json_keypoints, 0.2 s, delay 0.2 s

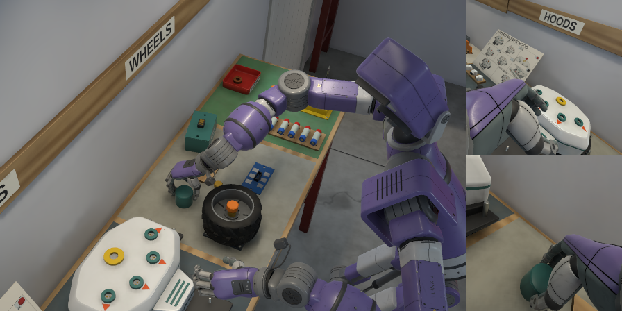R 640 10 898, -1 0 -100, 99 -13 -1, 49, tips 15 13 125, 24 77 126, 6 77 126, -10 40 66. L 479 369 1091, 50 -65 -57, -79 -61 -1, 53, tips 15 -13 124, 21 -81 125, 4 -81 125, -13 -81 122. Base. Camera 369 1076 2149, 9 -71 -70, -98 -19 7
{"right": {"points": [640.9, 9.8, 1018.1, 605.9, 14.3, 898.3, 674.5, 5.2, 898.0], "thumb": [15.2, 13.0, 124.6], "index": [23.8, 77.4, 125.6], "middle": [6.4, 77.0, 125.8], "ring": [-9.9, 40.2, 65.9]}, "left": {"points": [418.7, 446.8, 1159.6, 449.7, 346.6, 1090.8, 507.9, 391.2, 1091.2], "thumb": [14.8, -12.6, 124.0], "index": [20.8, -80.9, 125.4], "middle": [4.2, -81.0, 125.4], "ring": [-13.0, -81.5, 121.7]}, "base": [0.0, 0.0, 0.000]}

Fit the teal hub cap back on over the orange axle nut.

{"right": {"points": [640.8, 9.9, 1018.1, 615.1, 13.1, 898.2, 665.2, 6.5, 898.0], "thumb": [18.2, 54.1, 111.6], "index": [21.7, 57.7, 120.8], "middle": [5.4, 58.3, 118.7], "ring": [-9.9, 40.2, 62.9]}, "left": {"points": [418.7, 446.8, 1159.6, 449.8, 346.7, 1090.8, 507.8, 391.2, 1091.2], "thumb": [14.8, -12.2, 124.0], "index": [20.8, -81.0, 125.4], "middle": [4.2, -80.4, 125.3], "ring": [-12.5, -82.2, 121.5]}, "base": [0.1, 0.0, 0.000]}
